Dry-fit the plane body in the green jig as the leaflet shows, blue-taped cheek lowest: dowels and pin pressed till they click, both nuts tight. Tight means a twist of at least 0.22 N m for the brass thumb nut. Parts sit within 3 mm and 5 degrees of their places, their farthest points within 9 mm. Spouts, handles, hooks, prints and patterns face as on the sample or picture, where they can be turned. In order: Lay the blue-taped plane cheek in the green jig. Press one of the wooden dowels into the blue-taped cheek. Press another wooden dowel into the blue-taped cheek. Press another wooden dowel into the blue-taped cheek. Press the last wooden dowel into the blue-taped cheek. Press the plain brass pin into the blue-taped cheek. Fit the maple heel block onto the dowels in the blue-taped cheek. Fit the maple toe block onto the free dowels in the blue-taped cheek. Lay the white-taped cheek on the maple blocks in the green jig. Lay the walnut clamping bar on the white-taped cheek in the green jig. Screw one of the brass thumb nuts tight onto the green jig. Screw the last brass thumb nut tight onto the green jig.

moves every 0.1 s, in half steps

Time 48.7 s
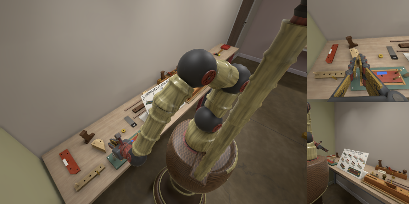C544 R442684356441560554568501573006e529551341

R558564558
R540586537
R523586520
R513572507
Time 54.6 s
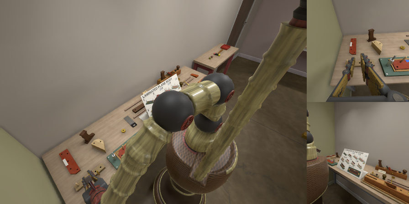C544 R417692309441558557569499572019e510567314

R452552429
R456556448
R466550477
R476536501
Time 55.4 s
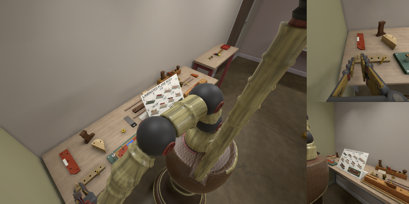C544 R406705301440557556569500573019e499583305

hold
R500500503
R496504507
R490512513
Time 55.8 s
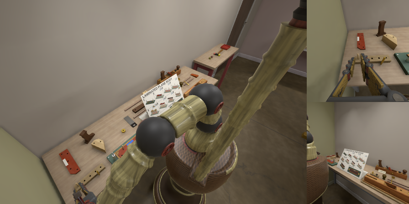C544 R405706302440557556569500573019e499584305

R486518517
R482522521
R479524524
R477524526
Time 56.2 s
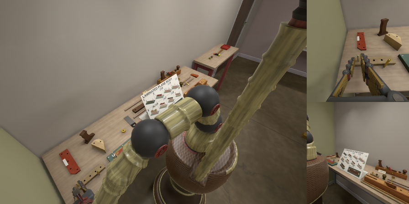C544 R401712306440557556569500573019e495588306

R479524524501500501500
R482520521
R486518517
R490510513
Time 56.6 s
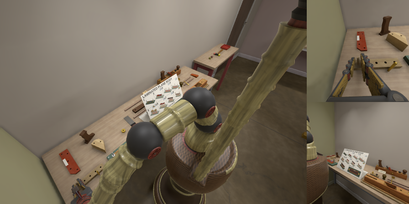C544 R397716310440557557569500573019e491593308

R496504510
R500500506
hold
hold
R503496500500500500481
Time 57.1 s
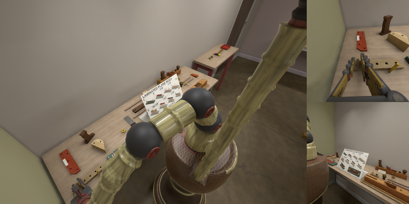C544 R396718311440557557569500573019e490594308

hold
hold
hold
hold
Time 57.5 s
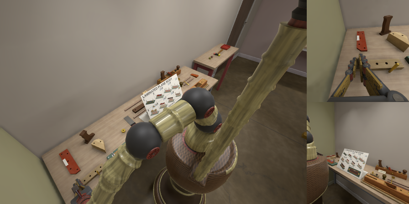C544 R396718311440557557569500573007e490594308

hold
hold
hold
hold
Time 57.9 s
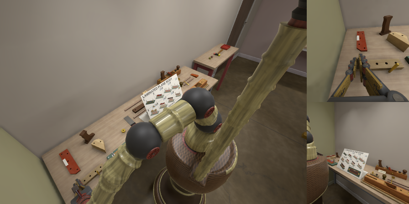C544 R396718311440557557569500573006e490594308

hold
R503488500
R503478500
R504458501
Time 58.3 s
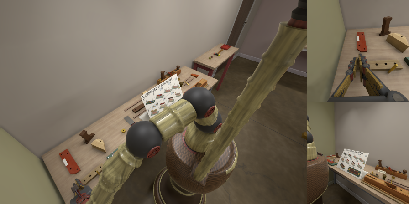C544 R396716311440557557569500573006e491593308

R506438503
R517418511
R528408523
R545408537
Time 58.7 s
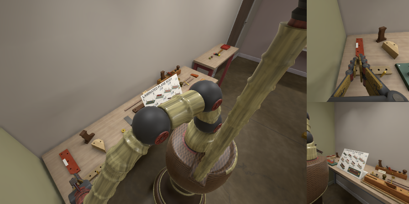C544 R398702313440557556568500573006e496580312

R561416547
R572430555
R576438559
R581448563
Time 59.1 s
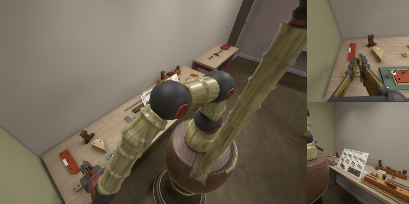C544 R413686325439557555568501573006e508564321

R582454565
R585460568
R586466569
R589476569
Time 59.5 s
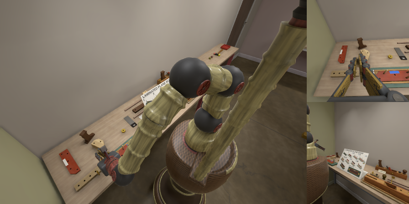C544 R430678338439557556568501573006e521553331

R589490569
R586516566
R576544559
R558574547
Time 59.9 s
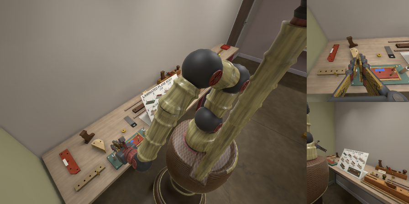C544 R445681350440557556568501573006e530550337

R540590531
R523596517500500500500
R514588508
R510570504
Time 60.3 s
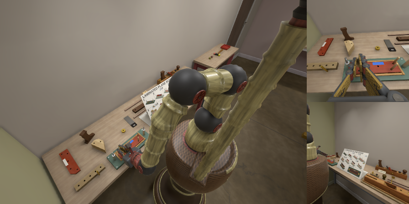C544 R450703354440556557569500573006e522563333

R508548503
R504526501
R504510501
R503500500
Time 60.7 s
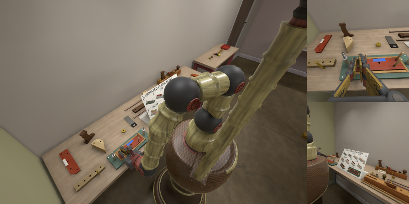C544 R451708355440557557569500573006e518568331

R503498500
hold
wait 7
R503500503
R501504504500502497500
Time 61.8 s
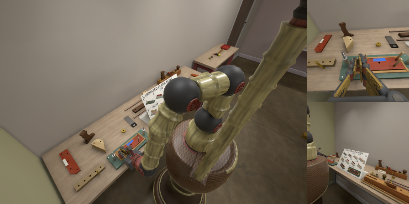C544 R451709355440557557569500573006e518569331

R501506504
R501508501
R503508500
R504508499
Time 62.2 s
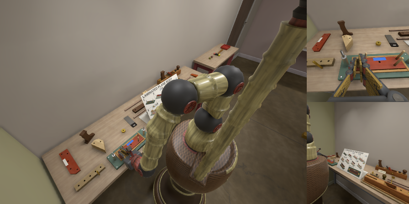C544 R450711355441557557569499572006e517570330

R503508500
R504510501
R504512501
R506516503
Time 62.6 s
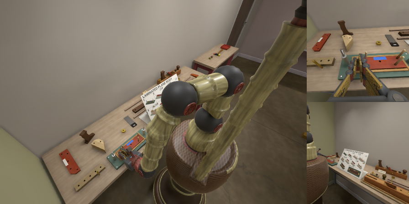C544 R451711355441557557569499572006e516571330

R504518504
R504520504
R504520504
R506520506
